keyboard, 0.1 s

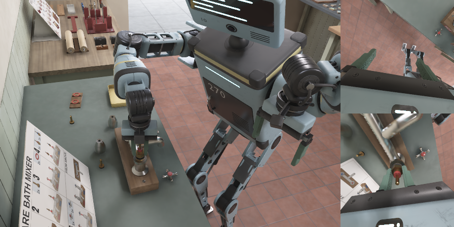R -64 715 698, 0 100 0, 100 0 7, 27. L 296 507 532, 0 100 0, -62 0 79, 110. Base. Camera 850, 3 62 79, 100 -5 0

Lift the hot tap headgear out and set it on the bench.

R> q11 x27
